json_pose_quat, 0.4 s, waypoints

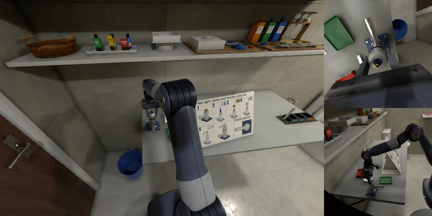R 597 84 122, -1 0 -100, 8 100 0, 49. Base. Head -12 40. Camera 24 136 667, 74 -16 -65, -21 -98 0
{"arm": {"position": [0.597, 0.084, 0.122], "rotation": [0.005, -0.039, -0.999, 0.001], "gripper": 0.049}, "base": [0.000, 0.000, 0.000], "head": [-0.210, 0.705]}

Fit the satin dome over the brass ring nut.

{"arm": {"position": [0.597, 0.084, 0.104], "rotation": [0.003, -0.043, -0.999, 0.002], "gripper": 0.039}, "base": [0.000, 0.000, -0.001], "head": [-0.212, 0.705]}
